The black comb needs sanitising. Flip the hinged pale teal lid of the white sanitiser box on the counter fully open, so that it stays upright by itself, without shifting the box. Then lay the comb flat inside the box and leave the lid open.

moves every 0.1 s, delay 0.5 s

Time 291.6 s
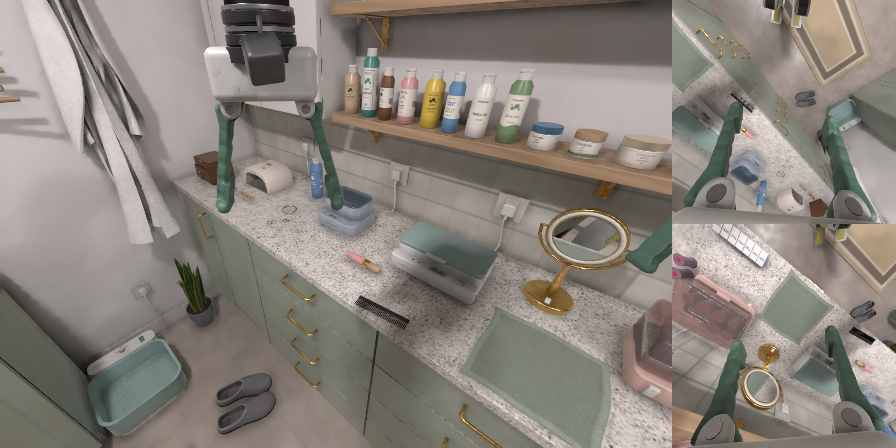C534 R624565322500600500400500495124e640478250 L485545326500600500400500495124e432470276

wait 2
R500501500500499500500
R501503500501498501500
R501505500501497501500
R502506500501496501500
R502507501502495502500e511511497
R501509501503493503500e515515496
R501511500503492503500e516515495
R501513501504491502500e516516495
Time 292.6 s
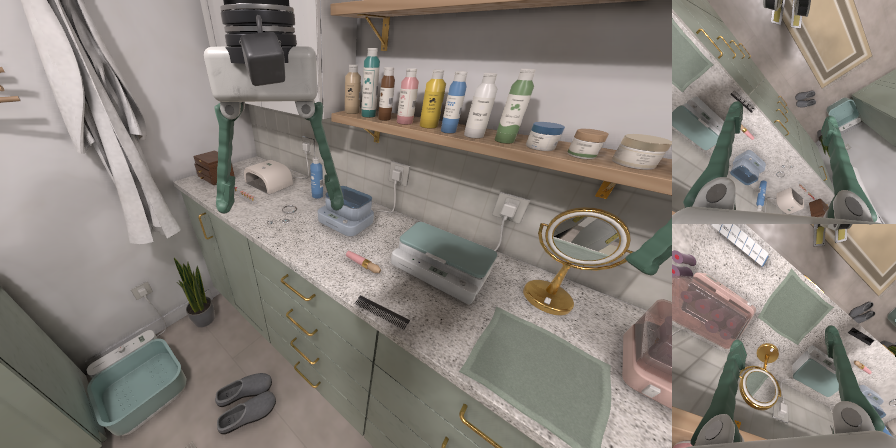C534 R625566322499600501400499493124e641478250 L485545326500600500400500495124e432470276

R501514502504490503500e517519494
R500515502505489503500e518522493
R499516502506489503500e519524492
R497516502506488504500e519527492
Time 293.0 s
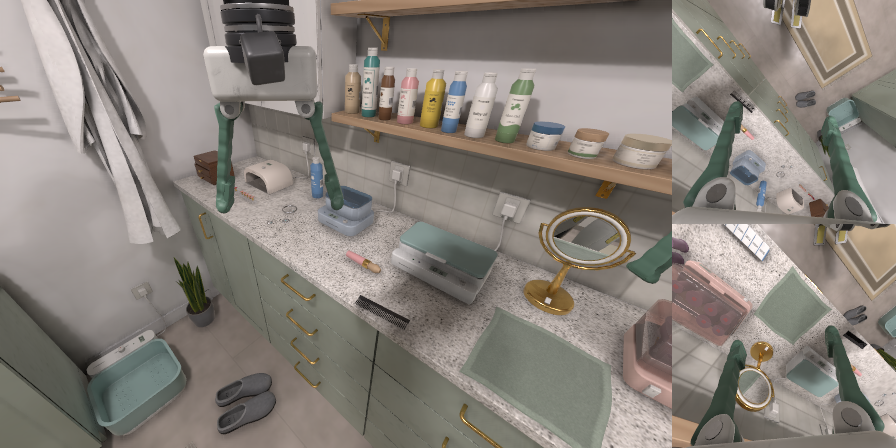C534 R625570322496600504401496484124e645482248 L485545326500600500400500495124e432470276

R496516503507487504500e519529492
R495517504508487503500e519531491
R493517505509487503500e518533491
R492518505509487503500e517536491
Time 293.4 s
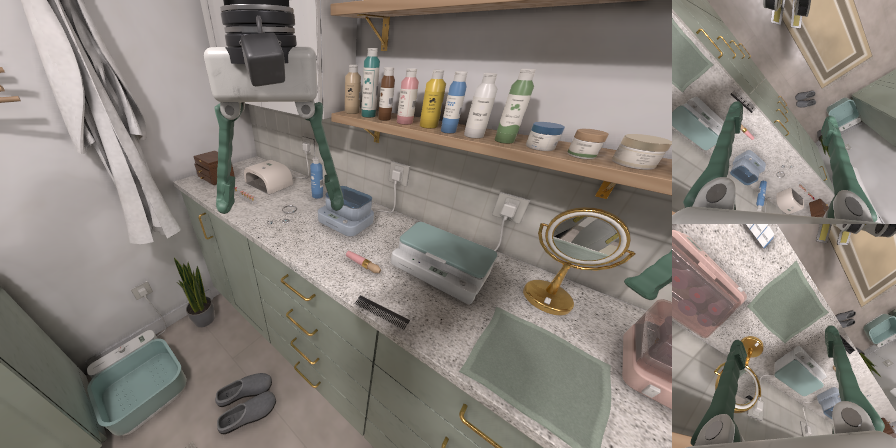C534 R625576322491599509405494468124e653490246 L485545326500600500400500495124e432470276

R490516506510487503500e516538491
R489515506511487503500e514539491
R487514507512487503500e512540491
R486513507512487502500e510541493
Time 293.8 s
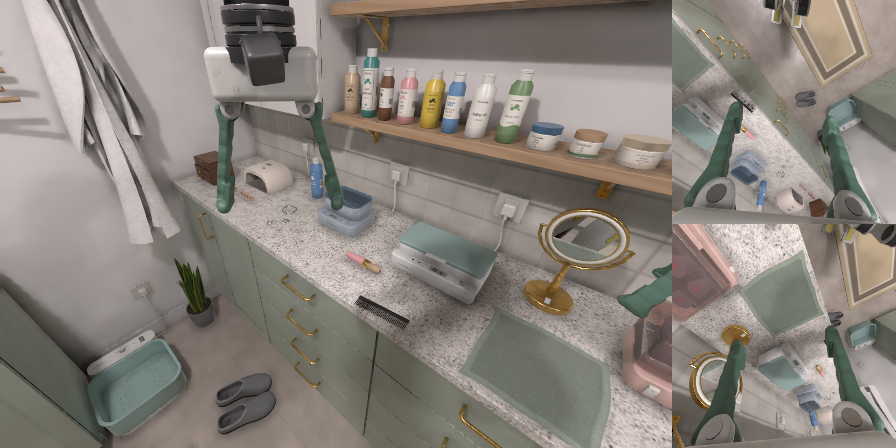C534 R623583324483597518414494450124e661503242 L485545326500600500400500495124e432470276

R485511507513488502500
R485510508513489502500
R484508508513490501500
R484506508513490501500
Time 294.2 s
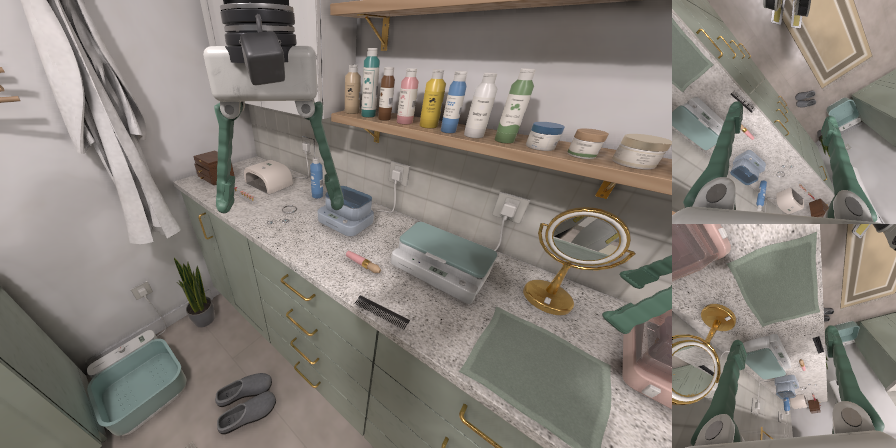C534 R619590326474592528426499433124e667519239 L485545326500600500400500495124e432470276

R484504508513491501500
R484503508513492500500
R484502508513493500500
R485501507512494500500e495537497
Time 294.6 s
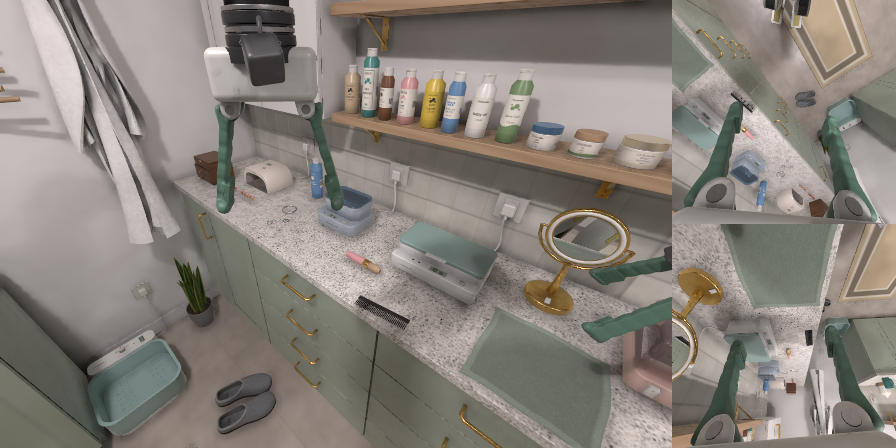C534 R612595330466585540438512422124e671537235 L485545326500600500400500495124e432470276

R486499507512495500500e493537498
R487498506511496500500e493532497
R488498505510496500500e492528499
R489497505509496499500e493526499
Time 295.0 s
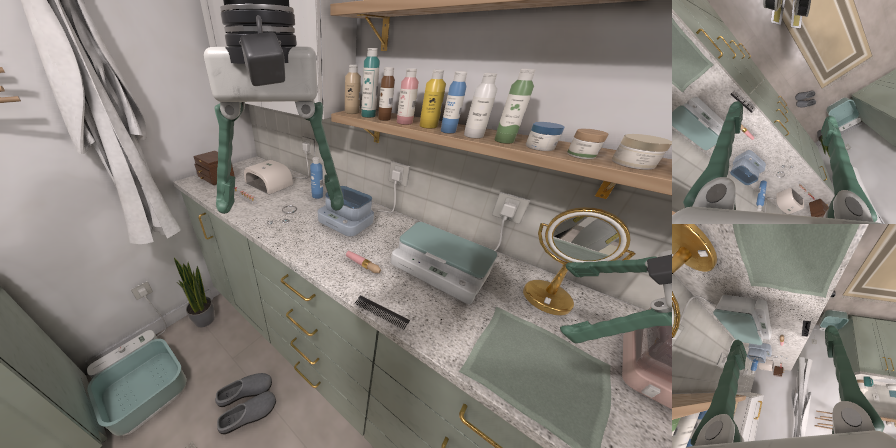C534 R604597334459575552450529418124e671557232 L485545326500600500400500495124e432470276

R491497505508497499500e493522499
R492497504507498500500e493519499
R493497503506499500500e494517498
R494498502505499499500e495514499
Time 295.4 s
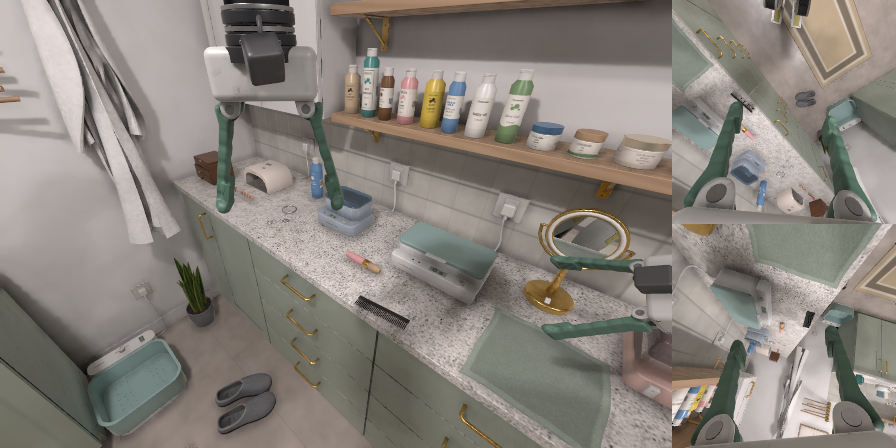C534 R599596336455566560456542421124e668571231 L485545326500600500400500495124e432470276

R495498502504499499500
R497499501503499500500
hold
R499500500
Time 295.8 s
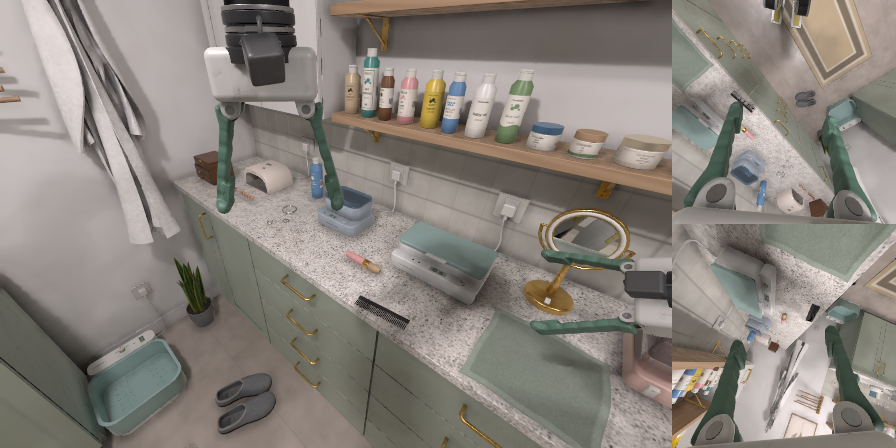C534 R595595338453560565459550424124e666577231 L485545326500600500400500495124e432470276

hold
hold
R497503506501501498460
R494506511501503496460
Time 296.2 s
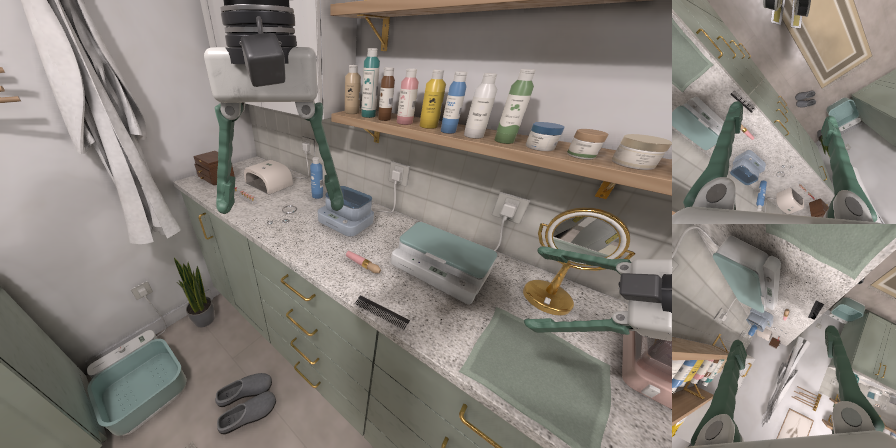C534 R594594339453557568460555426124e664582231 L485545326500600500400500495124e432470276

R491507515501504495460
R490508517501504494460
R489509518501504493460
R490509519501505493460e491506533
R489510520501505493460e481519539
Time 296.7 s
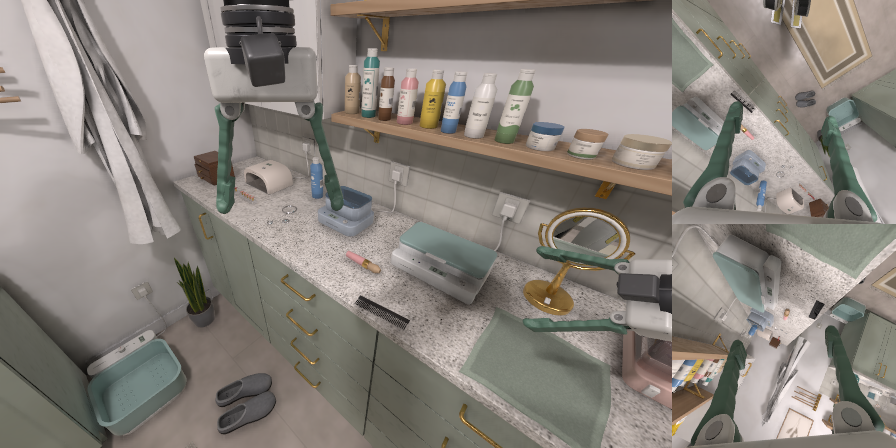C534 R593595340454557568460556427124e664582232 L485545326500600500400500495124e432470276

R487512521501505493460
R486511522501505492460
R484513526501507490468
R480516533502508488500
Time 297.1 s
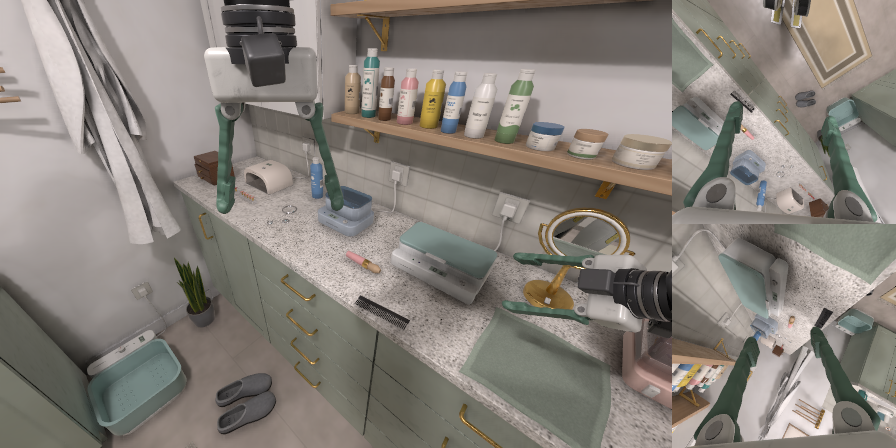C534 R589598347463560571461560430075e664577241 L485545326500600500400500495124e432470276

R478517535502508487500e459506555
R480516531502508488500e467490549
R483514528502507489500e474479543
R484513526502507490500e474474541
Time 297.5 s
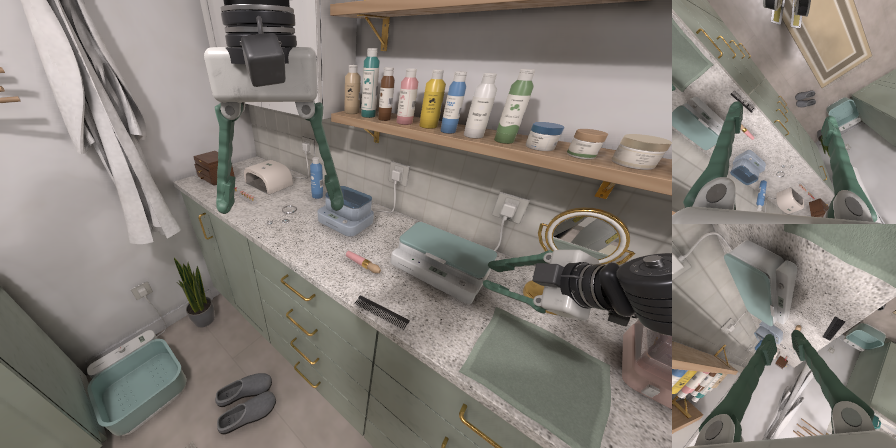C534 R583603356475562575463565434017e655585258 L485545326500600500400500495124e432470276

R484513525501507490500e471472541
R484514525501506490500e467468539
R484515526501506490500e462466538
R484515527501507490500e455467536
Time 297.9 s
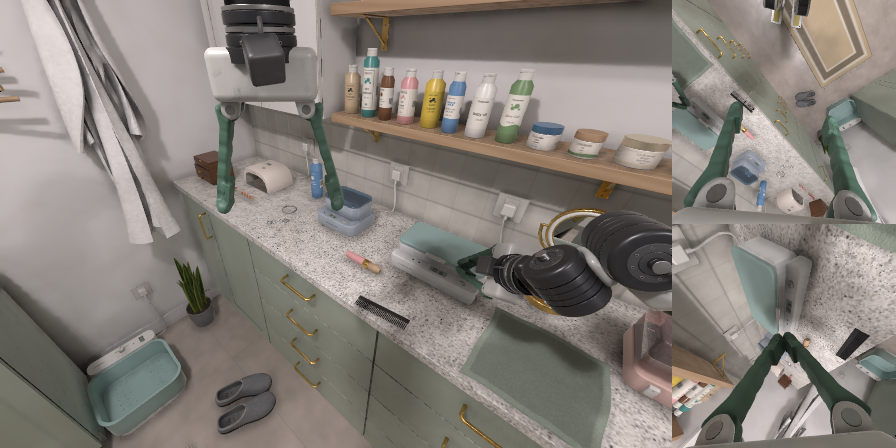C534 R574610371497562578469574440000e637584285 L485545326500600500400500495124e432470275

R485513525501507491500e452474530
R488509519501505492500e461485521
R492508511500503495500
R496504505
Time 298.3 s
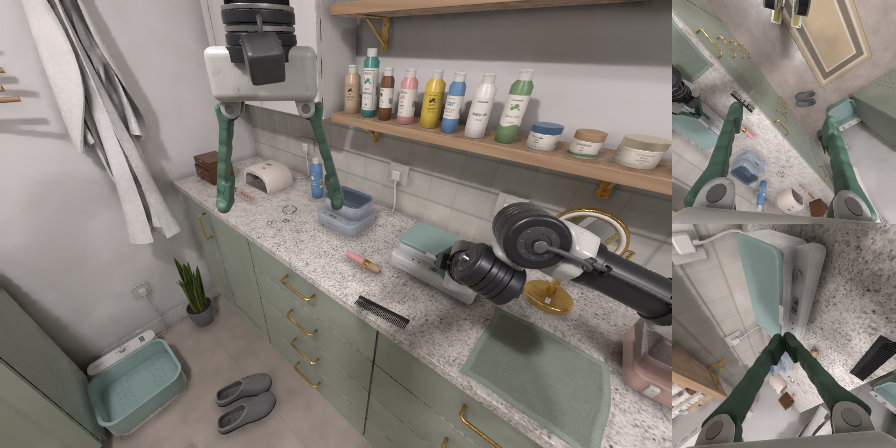C534 R567616383514559580475580445000e623570302 L485545326500600500400500495124e432470276

hold
R500501499500500500500
hold
hold
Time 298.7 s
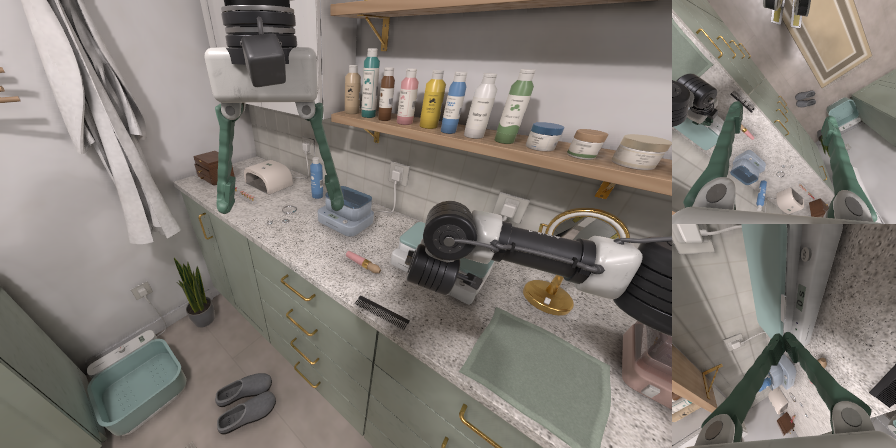C534 R562620392527555579480584449000e609563310 L485545326500600500400500495124e432470276

R502505501501500499500
R506509502503499499500
R510515502506499498500
R514520502508500497500
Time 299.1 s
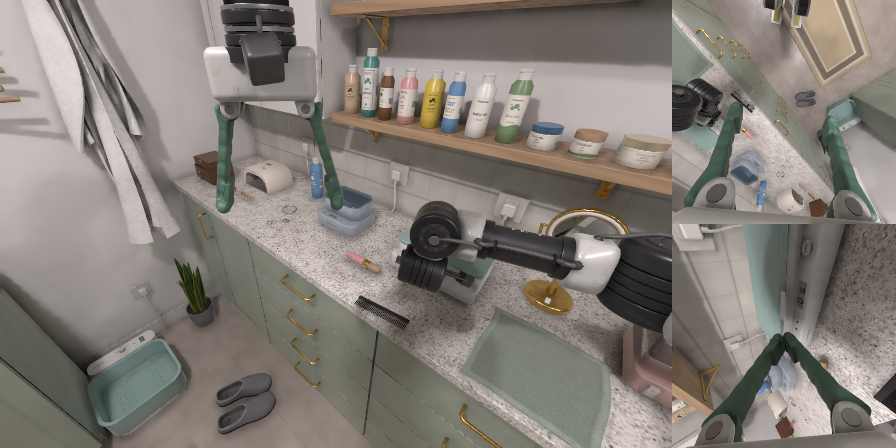C534 R560621393529554579481584449000e605563312 L485545326500600500400500495124e432470276

R514523503509500497500
R515521504508499498500
R514516506506499498500
R512512507504499499500
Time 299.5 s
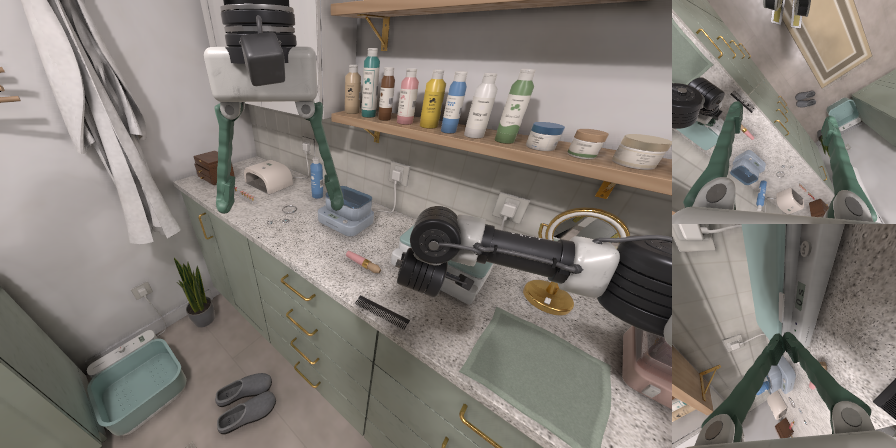C534 R562623394530552580482585451000e607564311 L485545326500600500400500495124e432470276

R509507508
R508504508
R505502506
R503501504499500500515
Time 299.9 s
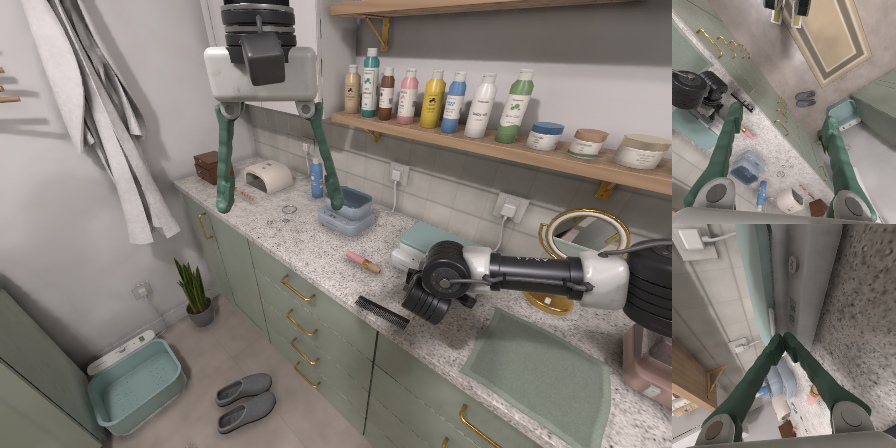C534 R569633395532540586486592463000e610561310 L485545326500600500400500495124e432470276

R502501502
hold
hold
hold
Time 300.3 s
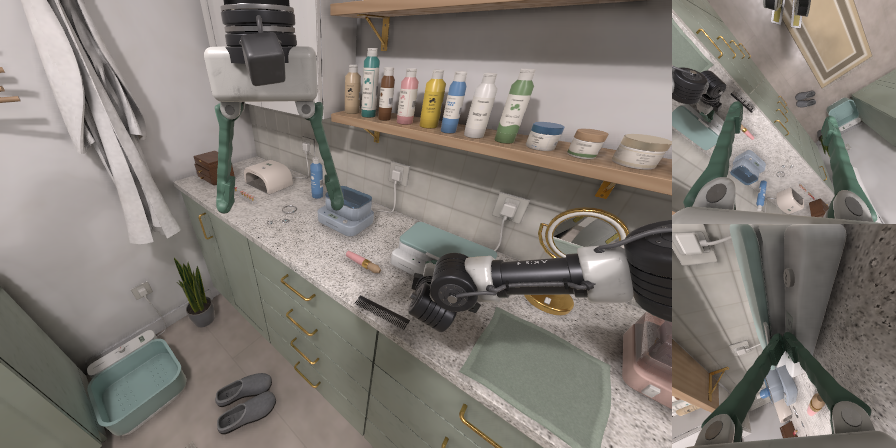C534 R572636399531537587487593465000e610557311 L485545326500600500400500495124e432470276

hold
R500508499499500500525
R500506500
R500506499
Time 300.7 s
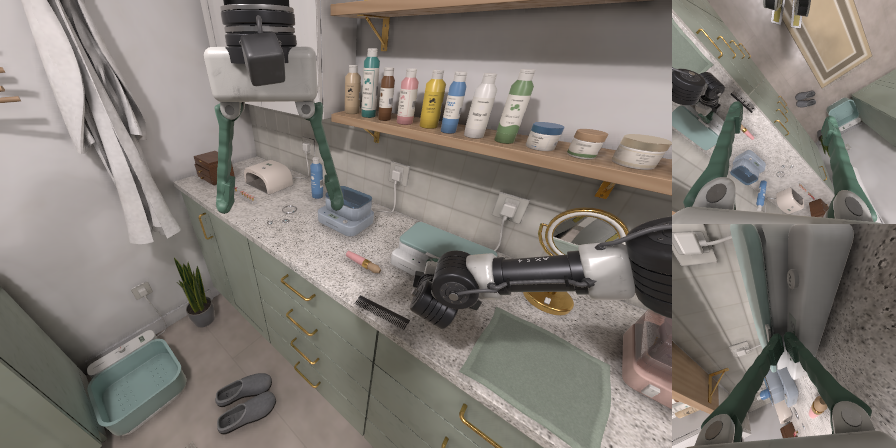C534 R573635400531537587487593465005e610556311 L485545326500600500400500495124e432470276

R500508499
R500509500
R500506500
R499504500
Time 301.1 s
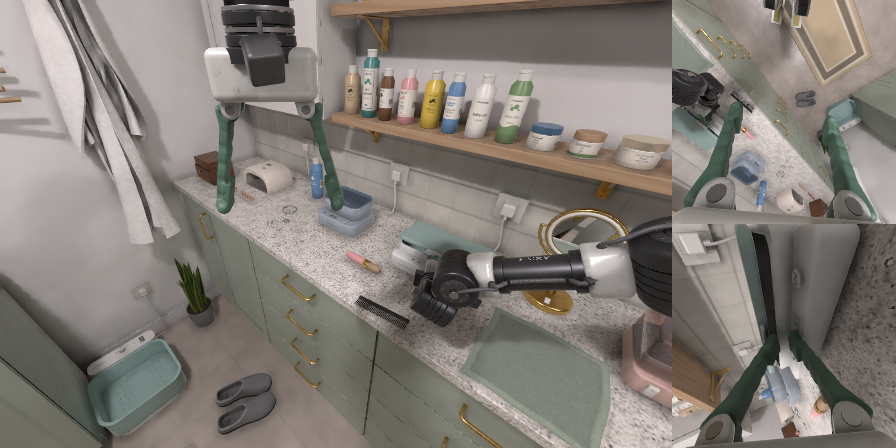C534 R573634400532536588487593466017e610556312 L485545326500600500400500495124e432470276

R499503499
R498502499
hold
R497502498
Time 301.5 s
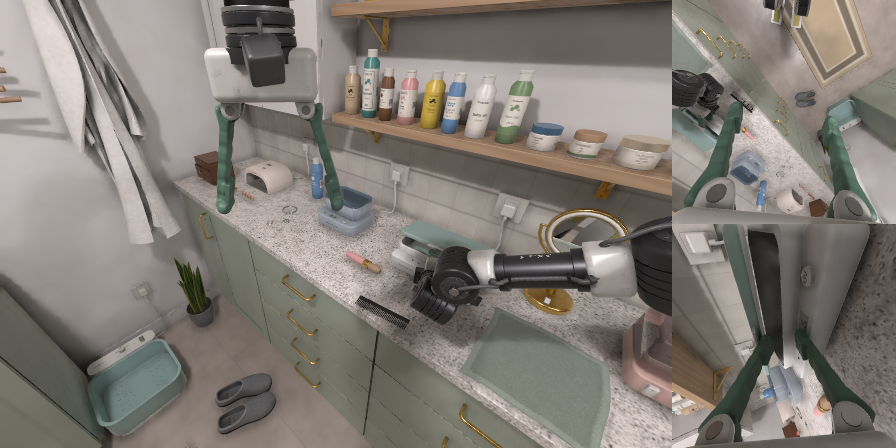C534 R573632400532536587488593466035e611556311 L485545326500600500400500495124e432470276

hold
hold
R500498499e500495501
R503492500
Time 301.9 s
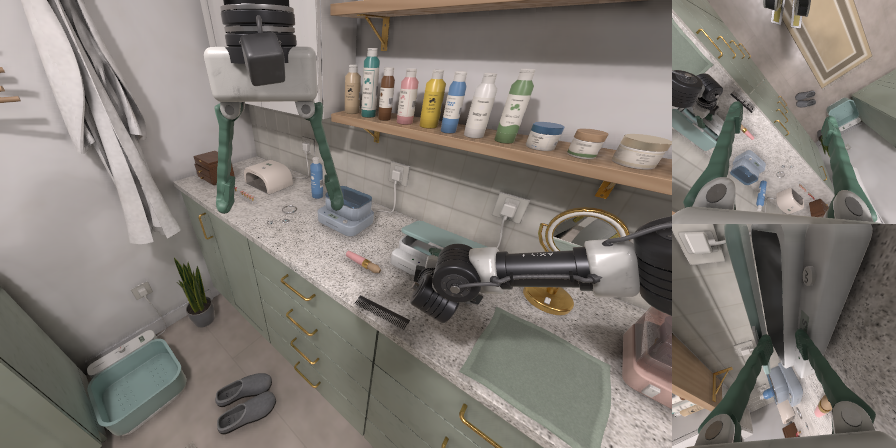C534 R573631400532537587488593465037e611556311 L485545326500600500400500495124e432470276

R507482502
R510473505
R513468509499500501500
R514466513497500501500
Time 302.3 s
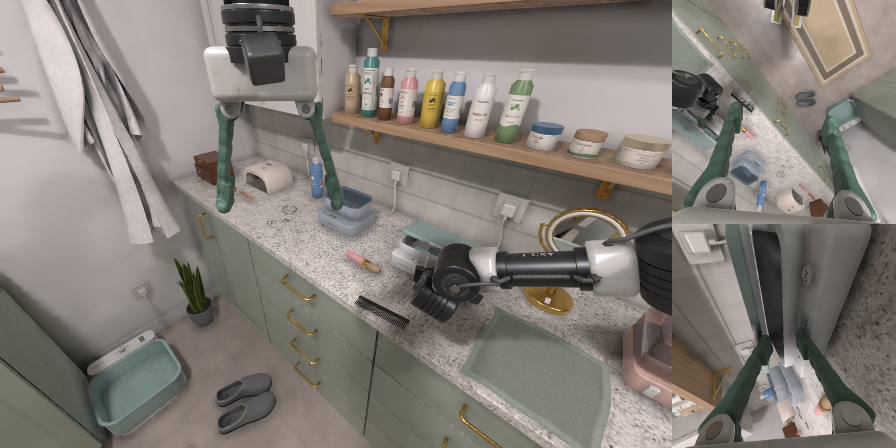C534 R573631400532537587487593465037e611556311 L485545326500600500400500495124e432470276

R517467517495500501500e511476496
R519470520494500502500
R521474522493500503500
R522478524493500503500
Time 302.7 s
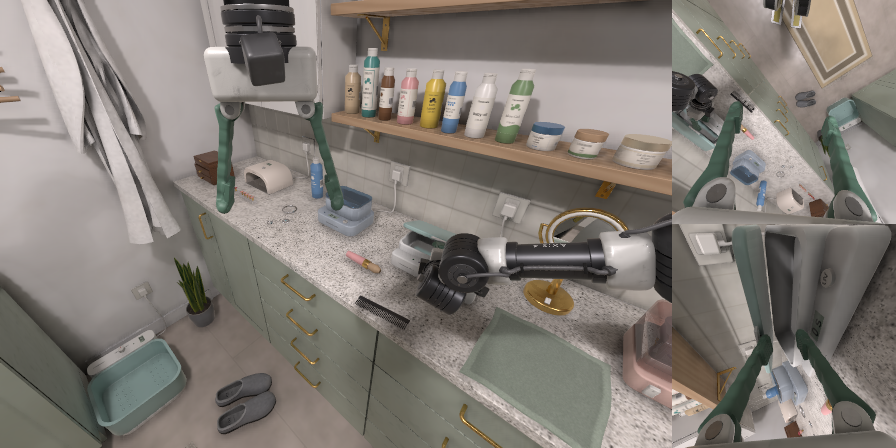C534 R575624401531538587487593465038e615552310 L485545326500600500400500495124e432470276

R524482526493500503500
R525487527493500503500
R525492527493500502500
R522496525493500502500
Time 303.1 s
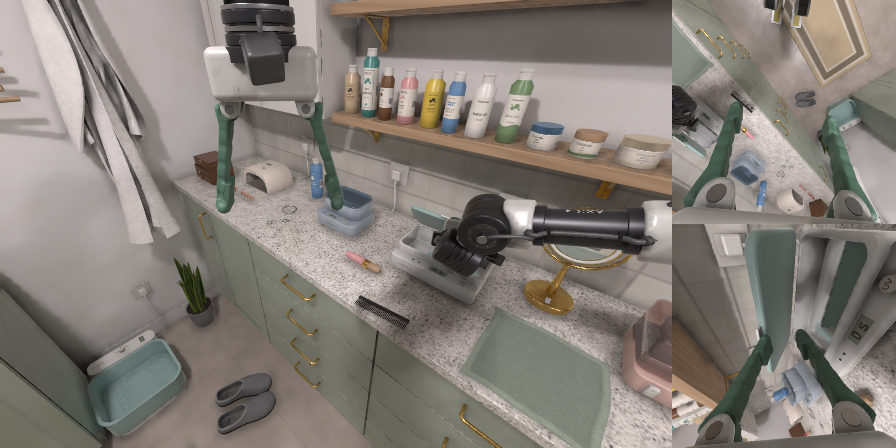C534 R582610408530544585486590459038e620543308 L485545326500600500400500495124e432470276

R518499520495500502500
R514501516497500501500e492498504
R510502511e493497503
R506501507499500500500e496500502
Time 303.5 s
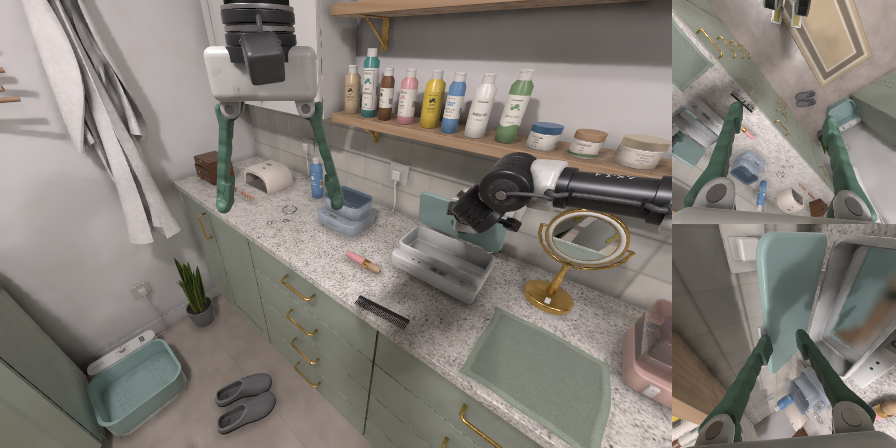C534 R592602419528554579481584449038e622537306 L485545326500600500400500495124e432470276

Re498501501
hold
R501500500
hold
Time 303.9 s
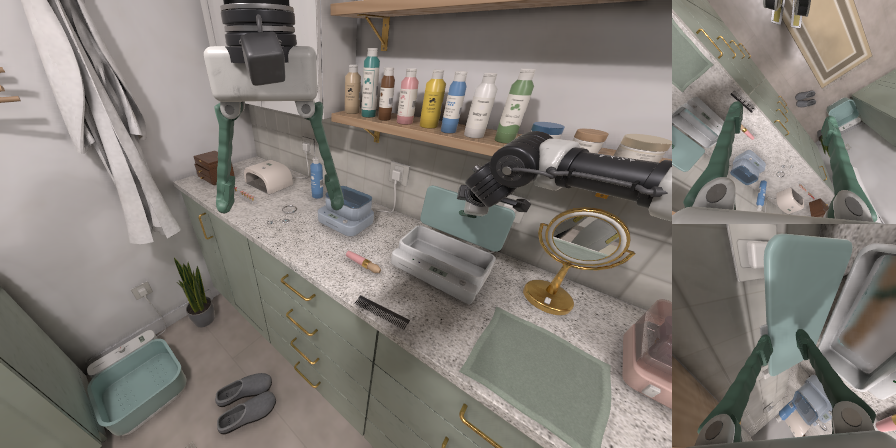C534 R600600428527561575480579442038e619535308 L485545326500600500400500495124e432470276

hold
hold
R496500496500500500510
R491501490499500501500
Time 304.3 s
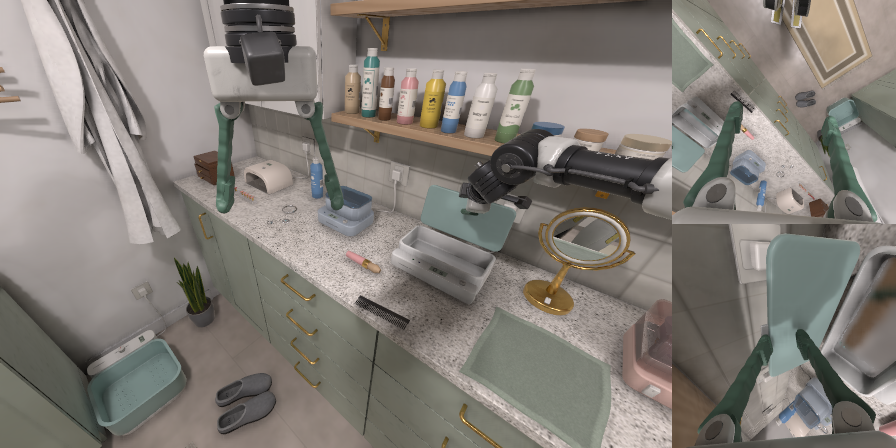C534 R602601430526562574480579442038e617535308 L485545326500600500400500495124e432470276

R483501481498500501500
R476502474497501501500
R470506470495501503500
R466511469493501506500e493499503
R463517468490502509500e489499505
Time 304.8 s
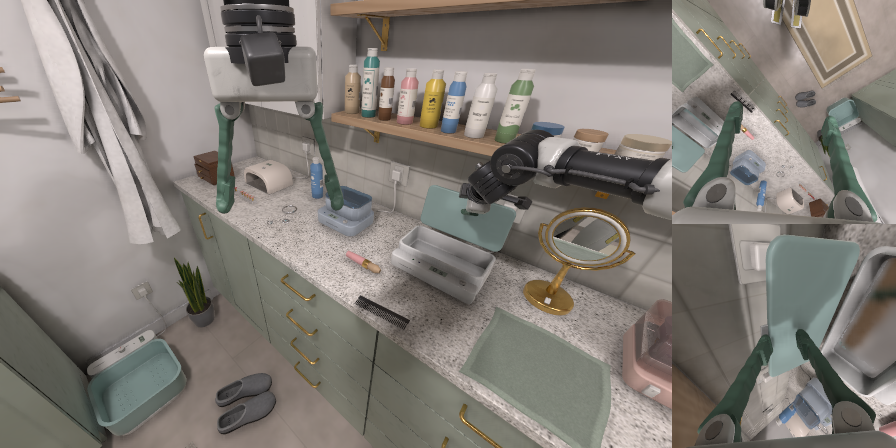C534 R601601429527562574480579442038e618535308 L485545326500600500400500495124e432470276

R460521468487503510500e483501508
R459523468486503511500e483504508
R458524467485503512500
R459523467485503512500
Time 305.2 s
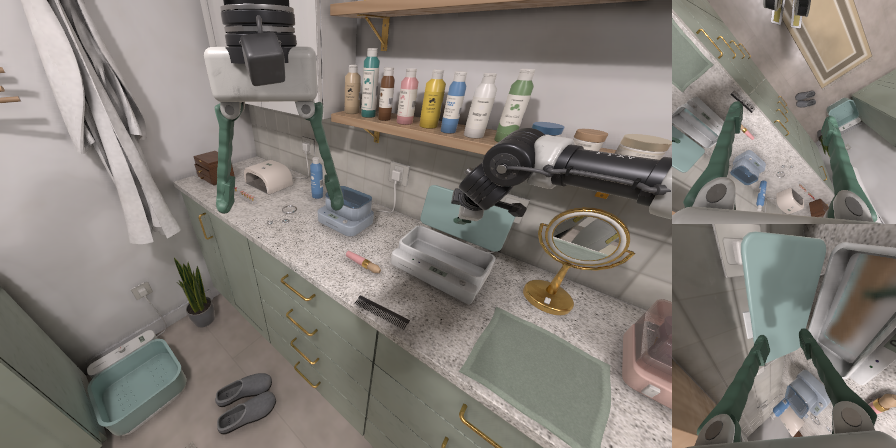C534 R590603417525567570476575438048e618535308 L485545326500600500400500495124e432470276

R459523467486503512500e485501506
R460523468486503512500e485493505
R459522468486503512500e486495504
R459521467486503512500
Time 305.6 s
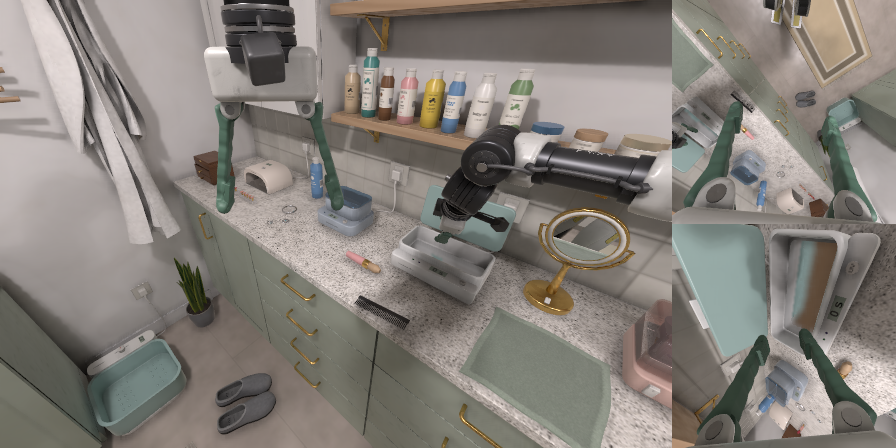C534 R575610405517579559465561429048e614535310 L485545326500600500400500495124e432470276

R460522467486503512500
R462521469487502512500
R465519472488502511500
R474514479491502508500e494506502
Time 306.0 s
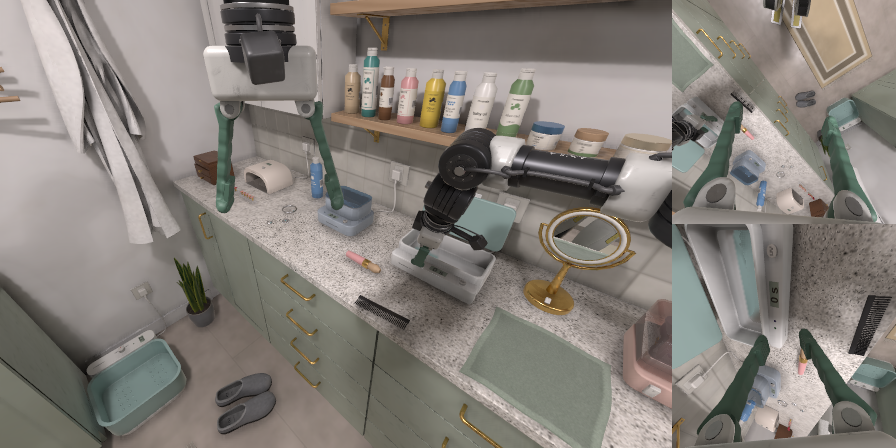C534 R558620391504591541453538420048e607536312 L485545326500600500400500495124e432470276

R483509487494501505500e494496502
R491503494
R497501498499500501500
R501500500
